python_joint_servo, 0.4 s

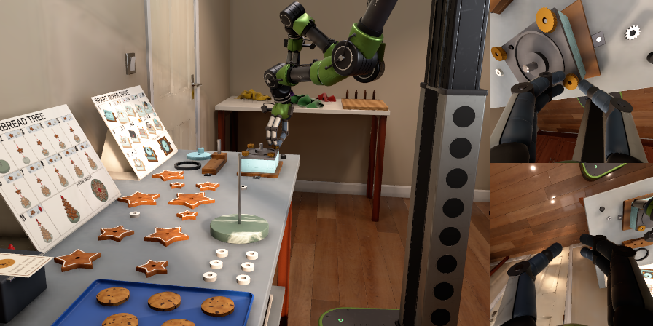R joints 25 -4 132 -45 -112 -121, 346 -427 1163, 3 -4 -100, 29 96 -3, 27, tips 0 -23 145, 12 21 146, -12 21 146. L joints -50 23 61 22 -79 103, 413 -174 940, 17 26 -95, -53 -79 -31, 20, tips 0 19 145, 12 -18 147, -12 -18 147. Torso joints 836. Base. Camera 445 1555 1302, 4 -97 -25, -100 -5 1
right.servo_j([0.431, -0.061, 2.304, -0.781, -1.949, -2.106])
right.gripper.move(0.027)
right.move_thumb(0.000, -0.023, 0.145)
right.move_index(0.012, 0.021, 0.146)
right.move_middle(-0.012, 0.021, 0.146)
left.servo_j([-0.874, 0.397, 1.071, 0.375, -1.376, 1.795])
left.gripper.move(0.020)
left.move_thumb(0.000, 0.019, 0.145)
left.move_index(0.012, -0.018, 0.147)
left.move_middle(-0.012, -0.018, 0.147)
torso.move(0.836)
base.move(0.000, 0.000, 0.000)

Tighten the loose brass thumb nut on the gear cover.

left.servo_j([-0.861, 0.406, 1.060, 0.100, -1.083, 2.892])
left.gripper.move(0.021)
left.move_middle(-0.012, -0.019, 0.147)
